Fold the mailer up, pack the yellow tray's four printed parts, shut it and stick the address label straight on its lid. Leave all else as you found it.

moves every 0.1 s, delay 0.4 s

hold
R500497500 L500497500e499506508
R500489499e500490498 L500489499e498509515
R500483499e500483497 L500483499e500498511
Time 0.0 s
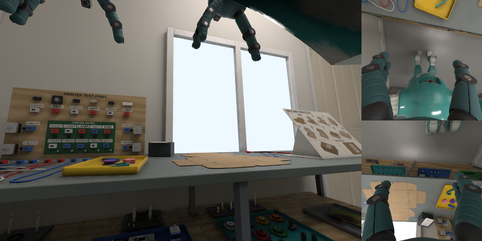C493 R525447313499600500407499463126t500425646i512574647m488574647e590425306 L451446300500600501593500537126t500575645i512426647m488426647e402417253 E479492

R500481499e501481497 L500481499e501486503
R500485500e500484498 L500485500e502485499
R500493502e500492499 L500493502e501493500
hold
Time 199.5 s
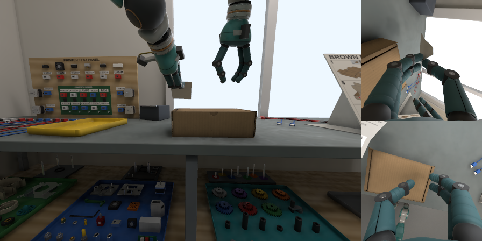C508 R536476360501595530596491528030t500476645i512523647m488523647e592433292 L500479364523543587503410544000t500508645i512495647m488493646e429410289 E502508

R483498507 L519502484e514512508
R492499503 L509501492e507507504
R498500501 L502501498
hold
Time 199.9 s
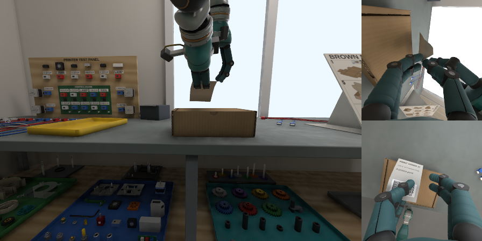C508 R524475364501595530596490528030t500476645i512523647m488523647e580432297 L516480350521544587502411545000t500508645i512495647m488493646e437418296 E502508

hold
hold
hold
hold
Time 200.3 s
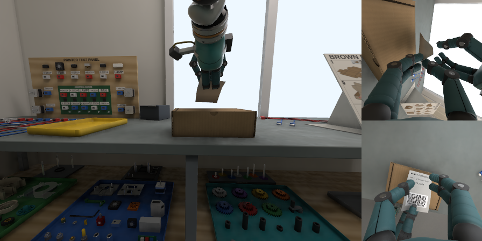C508 R521475366501595531596490528030t500476645i512523647m488523647e575432298 L519481347520545587502411546000t500508645i512495647m488493646e441422299 E502508

Li500505498m500501500
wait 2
R500515497 L500507499
R500530495 L500514497
R501534496 L500518495
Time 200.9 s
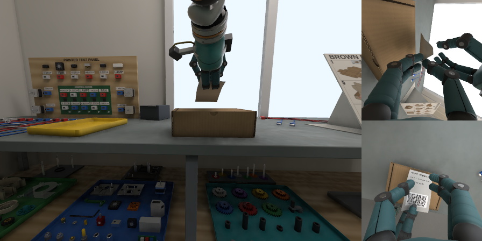C508 R521475366501595531596490528030t500476645i512523647m488523647e575432298 L519481347520545587502411546000t500508645i512495647m488493646e441422299 E502508

R500528497 L500517495
R499525497 L499514495
R500522498 L499512495
R500520500 L500507497
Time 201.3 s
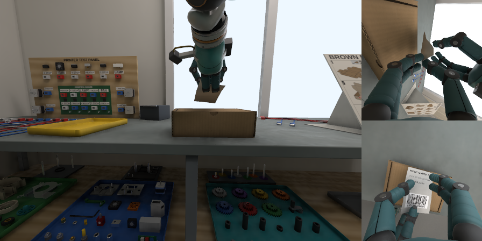C508 R520481365501595531596490528030t500476645i512523647m488523647e577435299 L519483347520545587502411545000t500508645i512496647m488492647e442423299 E502508

R500517500
R500510500 L500500500
Lt500497499m500503499
R501504500t500498501
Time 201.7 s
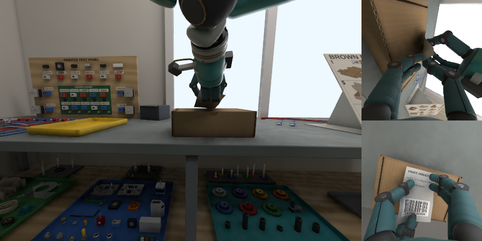C508 R520493364501595531596490528030t500476645i512523647m488523647e579439300 L519490345520545587502411545000t500508645i512496647m488492647e443427301 E502508

hold
Rt500497501 Lt500497499i500503498m500501499
Lt500499500i500501500m500501500
Lt500501500i500499500m500499500
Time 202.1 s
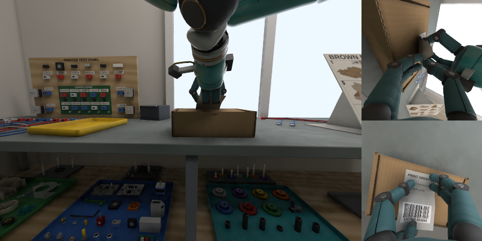C508 R520496364500595531596491528028t500478645i512523647m488523647e580441300 L519490345520545587502411546000t500508645i512495647m488493647e444427302 E502508

Rt500496502 Lt500502500i500498500m500497500
Lt500504500i500496500m500496500
Lt500505500i500495500m500495500
Rt500495502 Lt500505500i500489500m500494500
